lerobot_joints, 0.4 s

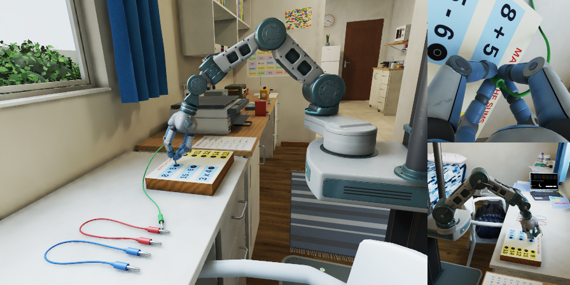R joints 64 -82 38 90 -8 29 37, 632 58 841, 33 24 -91, 93 -27 27, 9, tips 0 -16 157, 11 0 155, 0 13 155, -18 0 157. Torso joints 529. Base. Camera 198 800 1140, 33 -90 -30, -94 -33 -5
{"j1.pos": 63.8, "j2.pos": -81.8, "j3.pos": 37.7, "j4.pos": 90.0, "j5.pos": -8.2, "j6.pos": 28.8, "j7.pos": 37.0, "grip.pos": 6, "thumb_x.pos": 0.0, "thumb_y.pos": -15.9, "thumb_z.pos": 157.0, "index_x.pos": 11.3, "index_y.pos": 0.0, "index_z.pos": 155.4, "middle_x.pos": 0.0, "middle_y.pos": 12.6, "middle_z.pos": 155.4, "ring_x.pos": -18.0, "ring_y.pos": 0.0, "ring_z.pos": 156.9, "t1.pos": 528.8, "forward.pos": 0.0, "left.pos": 0.0, "turn_left.pos": 0.0}

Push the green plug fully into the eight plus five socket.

{"j1.pos": 68.3, "j2.pos": -87.0, "j3.pos": 36.9, "j4.pos": 95.8, "j5.pos": -6.9, "j6.pos": 17.9, "j7.pos": 35.7, "grip.pos": 0, "thumb_x.pos": 0.0, "thumb_y.pos": -3.8, "thumb_z.pos": 151.9, "index_x.pos": 0.0, "index_y.pos": 0.0, "index_z.pos": 149.1, "middle_x.pos": 0.0, "middle_y.pos": 0.3, "middle_z.pos": 149.2, "ring_x.pos": 0.0, "ring_y.pos": 0.0, "ring_z.pos": 147.9, "t1.pos": 528.7, "forward.pos": 0.1, "left.pos": 0.0, "turn_left.pos": 0.0}
